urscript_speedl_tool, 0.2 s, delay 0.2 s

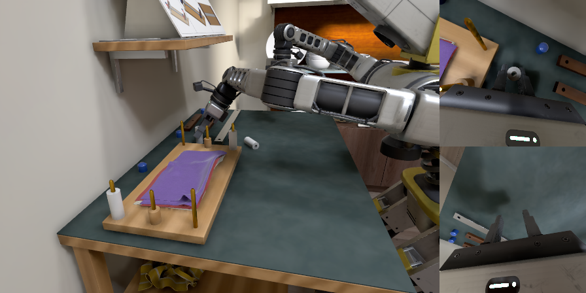R 220 220 1037, -6 100 -6, 66 -1 -75, 42. L -80 305 835, -58 82 2, 3 0 100, 22. Base. Camera 342, -1 39 92, 100 3 0

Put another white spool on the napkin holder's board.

speedl(in_tool([0.000, 0.000, 0.000, 0.00, 0.00, 0.00]), a=5) # right
rq_move(158) # right
speedl(in_tool([0.002, 0.012, -0.071, 0.00, 0.00, 0.00]), a=5) # left
rq_move(254) # left
set_base([0.000, 0.000, 0.00])
